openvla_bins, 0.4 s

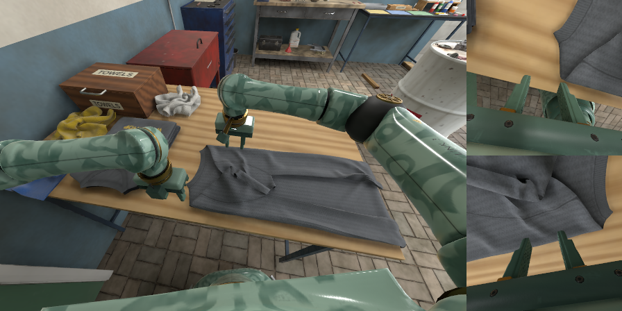R 5 -39 546, 0 54 84, -99 -13 8, 41. L -175 117 456, -1 63 78, 99 10 -7, 43. Base. Head -5 52. Camera 1301, 0 -61 -79

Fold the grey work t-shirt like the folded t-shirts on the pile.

90 120 146 134 132 130 96 149 129 138 129 133 134 92 128 128 128 128 128
